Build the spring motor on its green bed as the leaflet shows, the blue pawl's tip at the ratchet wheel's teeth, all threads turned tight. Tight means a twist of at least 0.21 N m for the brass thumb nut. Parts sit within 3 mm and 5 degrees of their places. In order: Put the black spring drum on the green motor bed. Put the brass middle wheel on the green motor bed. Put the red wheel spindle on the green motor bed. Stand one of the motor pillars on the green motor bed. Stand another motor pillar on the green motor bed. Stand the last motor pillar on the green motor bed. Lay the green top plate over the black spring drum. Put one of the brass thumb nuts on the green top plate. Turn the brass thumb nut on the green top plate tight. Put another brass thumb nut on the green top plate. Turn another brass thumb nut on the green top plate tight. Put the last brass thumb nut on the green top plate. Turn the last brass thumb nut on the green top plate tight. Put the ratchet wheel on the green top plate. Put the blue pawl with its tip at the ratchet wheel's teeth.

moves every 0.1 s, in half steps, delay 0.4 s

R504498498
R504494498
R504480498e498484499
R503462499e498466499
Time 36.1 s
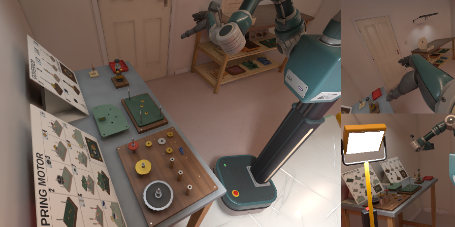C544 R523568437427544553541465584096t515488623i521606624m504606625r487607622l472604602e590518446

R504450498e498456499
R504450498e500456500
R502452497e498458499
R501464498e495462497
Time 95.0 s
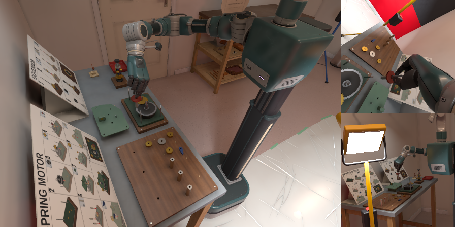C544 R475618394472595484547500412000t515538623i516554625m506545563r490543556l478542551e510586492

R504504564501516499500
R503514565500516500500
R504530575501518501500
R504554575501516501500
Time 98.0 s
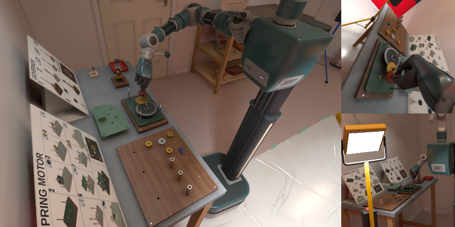C544 R475644436469595491520497402000t516538623i516554625m506545563r490543556l478542551e537580520

hold
hold
hold
R503496497
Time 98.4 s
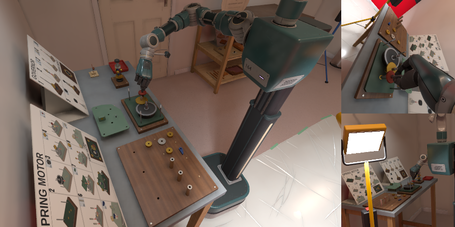C544 R475644436469595491520497402000t516538623i516555625m506545563r490543556l478542551e537580520

R503492497
R504490499499500501500
hold
R503498500497500503500
R501498499496500501500
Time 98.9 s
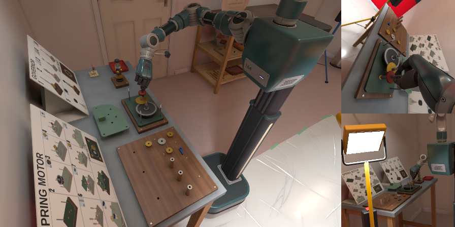C544 R475644436469595491520497402000t515538624i516555625m506545563r490543556l478542551e537580520

R503500500496500501500
R504500499
R506504497499500501500
R503506497
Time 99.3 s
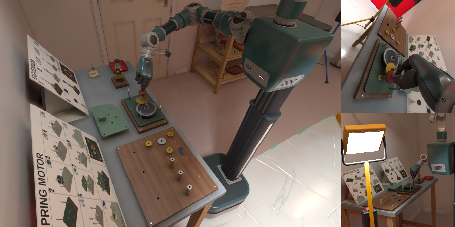C544 R475643436468594490520496402000t515538624i516555625m506545563r490543556l478542551e538580521

R501508499
R503510497
R504510499
R504508499
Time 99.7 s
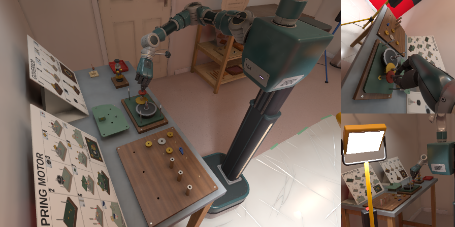C544 R475644436467594488520494402000t515538624i516555625m506545563r490543556l478542551e538579521

R501504499
hold
Rt502513495
hold
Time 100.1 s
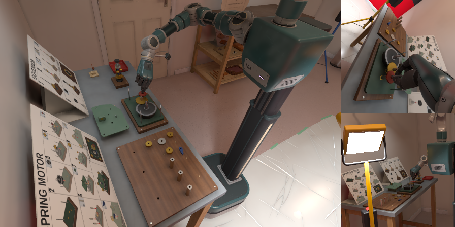C544 R475646436467594487520494402000t515538624i516555625m506545563r490543556l478542551e538580521

Rt502511496i502489496
R504500499t501505499i501495499
Rt500499500i500501500
hold
Rt500498500i500501499
Rt500498500i499502500
Rt500495500i499505500m500500501
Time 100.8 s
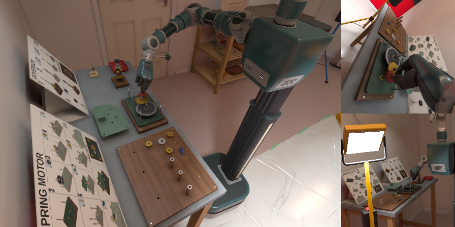C544 R475647436467594487520494402000t515538624i516555625m506545563r490543556l478542551e538581521

Rt500493500i499508500m500501504r500499502l500499501
Rm500500505r500498506l500498505
Rm500497506r500498505l500498504
Ri500502501m500498506r500497505l501499506
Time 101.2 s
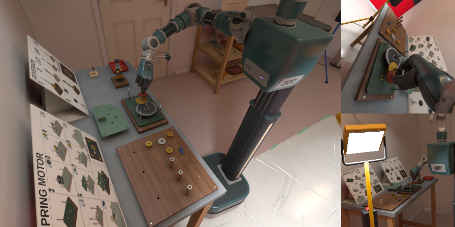C544 R475647436467594487520494402000t515536624i516557625m506545563r490543556l478542551e538581521

Rm500500504r500498503
Rm500501503r500499503l501500504
Rm500500502l500500502
Rm500500502r500500502
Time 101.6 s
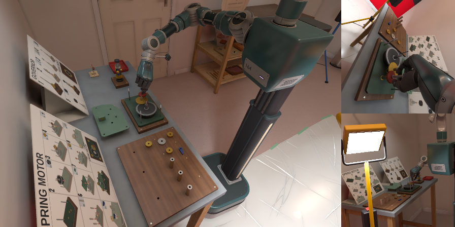C544 R475647436467594487520494402010t515529624i515564625m506544568r490541560l478540554e538581521

R501498499r500501501l500500501
Rr500501501
Rr500501501
hold
Rt500498501i500502500
R504488499t500494501i500505500
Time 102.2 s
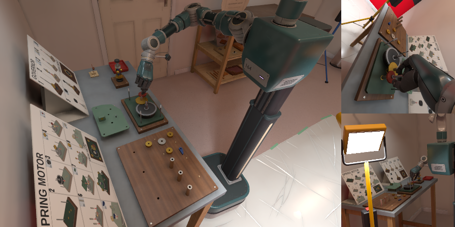C544 R475647436467594487520494402011t515529624i515566626m506544574r490540565l478539559e538581521

R504478499
R503464497
R504454493500498500500
R510456479500494500500
R517466463500490500500
R524480451501486499500
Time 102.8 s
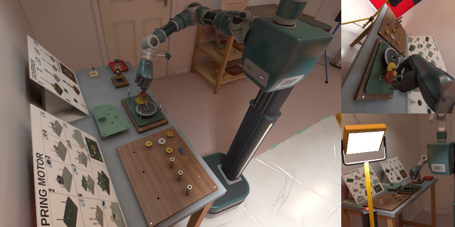C544 R475645436467594487520494402017t515524625i516569626m506544574r490540566l479539560e538580521

R524492445503486500500
R530498434503482500500
R536500422501478501500
R539498411501476501500
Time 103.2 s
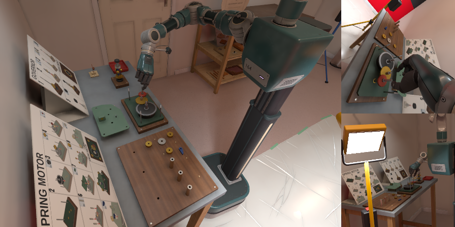C544 R476637433467594486523494403019t515523625i516570626m506544574r490540566l479539560e537579521

R543498404503474500500e448534445
R546498401501474499500e447530438
R544498403501474499500e448530433
R544500403501476501500e449530426
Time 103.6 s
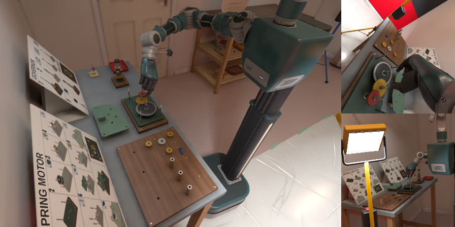C544 R483636418469594483536495407019t515523625i516570626m506544574r490540566l479539560e530585515

R544500403501476501500
R544498403501476501500
R544498403501478501500
R544498403501478501500
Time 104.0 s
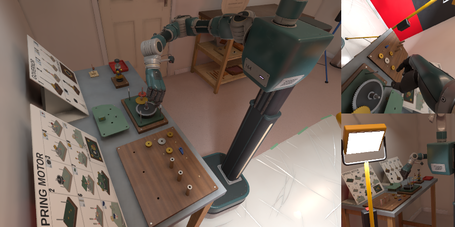C544 R491635398474594479553496415019t515523625i516570626m506544574r490540566l479539560e519592501

R544500403501478501500
R543508404501480501500e476512402
R543520407501480501500e484512404
R539538417500480500500e495520412
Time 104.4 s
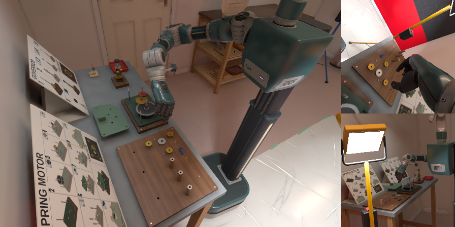C544 R500636377477594476567498426019t515523625i516570626m506544574r490540566l479539560e509598483

R534558427500482500500
R521566445500488500500
R510562462500492500500
R503548477
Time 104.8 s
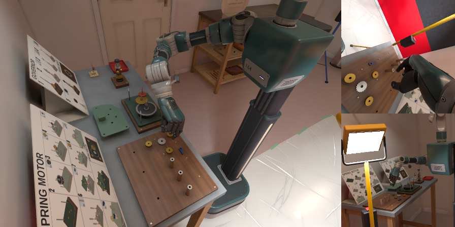C544 R509638357480595474578500437019t515523625i516570626m506544574r490540566l479539560e504601462

R500532489
R500516494
R500508497
hold
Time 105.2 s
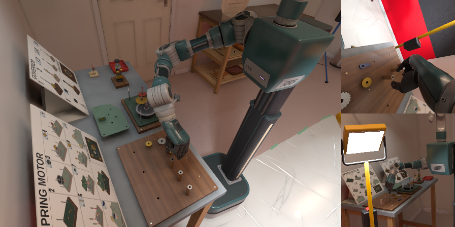C544 R514650345483595473584499445019t515523625i516570626m506544574r490540566l479539560e506607449

hold
hold
R503502500t500507500i499494500
R501504501t500508500
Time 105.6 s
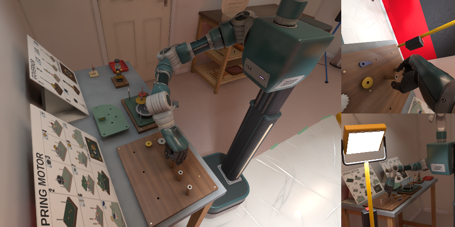C544 R513655343483595473584499446019t515523625i516570626m506544574r490540566l479539560e507609447

R501504501i500493500
Rt500506500i501493500
Rt500506500i501493500
Rt500506500i501493500
Rt500502499
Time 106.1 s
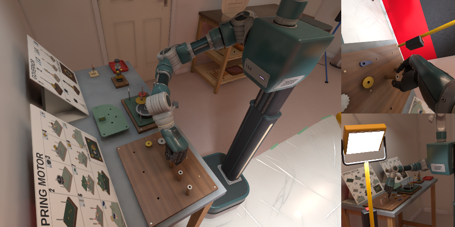C544 R513656343483595473584499446013t515528625i515567626m506544574r490540566l479539560e507610447

Rt501507497i501492497l500500499
Rt501513495i502487495m500500497r500500497l500500497
Rt502518494i503484493l501500497
Rm500500497r500500497
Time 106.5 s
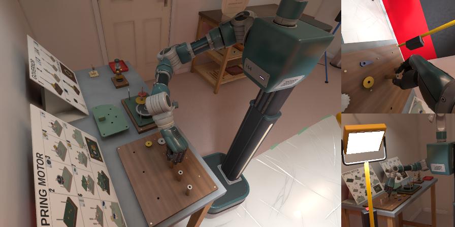C544 R513656343483595473584499445004t515533625i516560626m506544574r490540566l479539560e507610447

Rm500500497r500500497l501501498
Rm500500497l501501498
Rm500500497r500500497l500500498
Rm500500497r500500497l500500498
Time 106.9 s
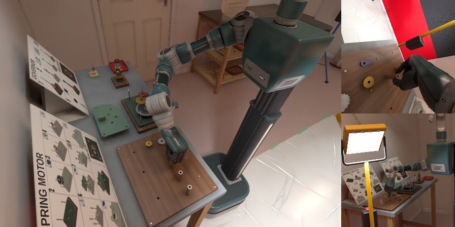C544 R513656343483595473584499446002t515534624i516558626m507544572r490540564l478539557e507610447

hold
Rm500500497r500501497l500501498
R504488499
R503476500t503517494m500500497l500501498
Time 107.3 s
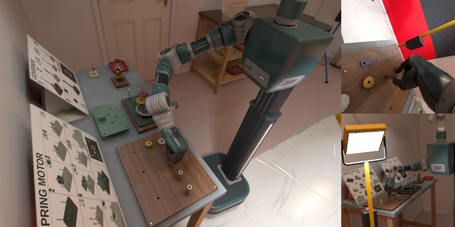C544 R513656343483595473584499446002t515534624i517558625m507544568r490540560l479540555e507610447

R496464510500502503500
R487458524500506500500m500501498r499501499
R477450542500510500500
R467446558500512500500e488468559
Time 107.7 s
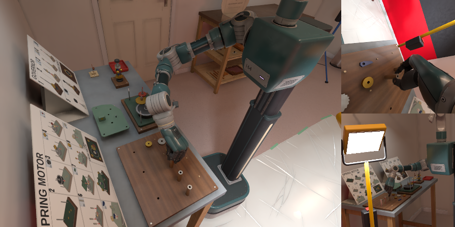C544 R513654343483595473584499446002t515534624i517558625m507544565r490541557l479541552e507609447

R461442569500514500500t503516495r500502499l500501499
R460444573500516500500
R457448576500516500500
R456452578501514499500
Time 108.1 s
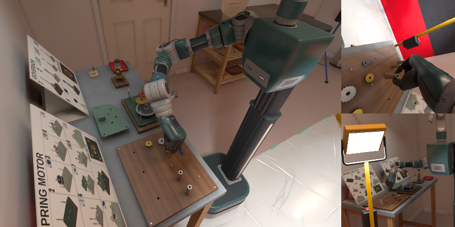C544 R509645350481595473581500441002t515534624i517558625m507545563r490542557l478541551e505606453

R454458579503514500500
R453466580501514501500
R459476575500512500500e518476564
R463486568500510500500e520480557
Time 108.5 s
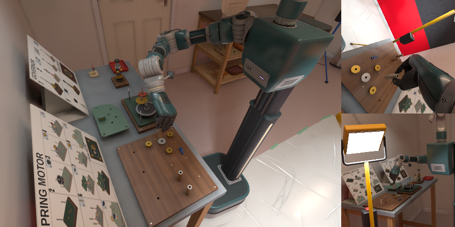C544 R499634366478594475574499433003t516534624i517558625m507545563r490543556l478542551e505599468

R469494556500508500500e518486544
R471498551501508501500
R466500559503510500500
R459500572501512499500
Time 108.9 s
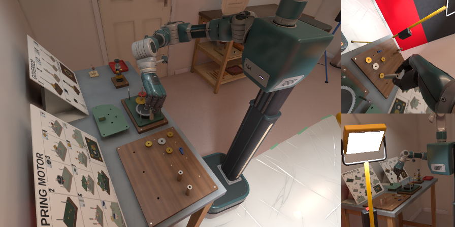C544 R490628383476595478567499426003t516534624i517558625m507545563r490543556l478542551e508594483

R453498583500516500500
R453498589501520501500
R451498590501522501500
R451500587500524500500
